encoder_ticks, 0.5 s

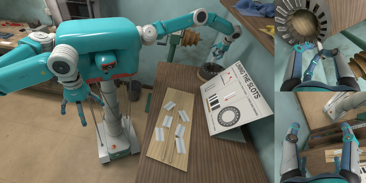R joints 84 43 -53 107 97 -107 -8, 401 -124 1185, 0 0 -100, 0 100 0, 126, tips 0 -73 123, 72 0 123, 0 72 123, -72 0 123. L joints 47 109 -109 44 -46 73 -166, 58 865 1077, -29 5 -96, -18 -98 0, 4, tips 0 10 122, 30 0 123, 0 -8 121, -86 0 116. Torso joints 557. Base. Camera 767 -35 1605, -66 24 -71, 31 95 3
3002,2536,1440,3261,3156,829,1953,126,0,-73,123,72,0,123,0,72,123,-72,0,123,2582,3292,811,2545,1519,2882,164,4,0,10,122,30,0,123,0,-8,121,-86,0,116,557,0,0,2048

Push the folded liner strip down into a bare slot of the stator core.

3002,2536,1440,3261,3156,829,1953,126,0,-73,123,72,0,123,0,72,123,-72,0,123,2593,3251,822,2527,1432,2919,211,2,0,9,121,31,0,124,0,-7,121,-86,0,116,557,0,0,2048
